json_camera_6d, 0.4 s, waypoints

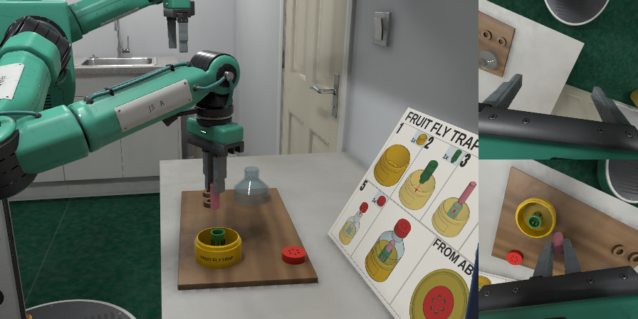R -46 47 899, -1 95 32, -65 -25 72, 16. L -163 -302 1275, -1 95 31, -35 -29 89, 110. Camera 461, 0 -95 -31
{"right": {"position": [-0.046, 0.047, 0.899], "rotation": [-0.758, 0.204, -0.619, -0.652, -0.249, 0.716], "gripper": 0.016}, "left": {"position": [-0.163, -0.302, 1.275], "rotation": [-0.936, 0.106, -0.337, -0.353, -0.294, 0.888], "gripper": 0.110}}

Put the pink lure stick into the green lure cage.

{"right": {"position": [-0.040, 0.069, 0.855], "rotation": [-0.759, 0.195, -0.621, -0.651, -0.241, 0.720], "gripper": 0.001}, "left": {"position": [-0.163, -0.301, 1.276], "rotation": [-0.936, 0.105, -0.336, -0.352, -0.295, 0.889], "gripper": 0.110}}
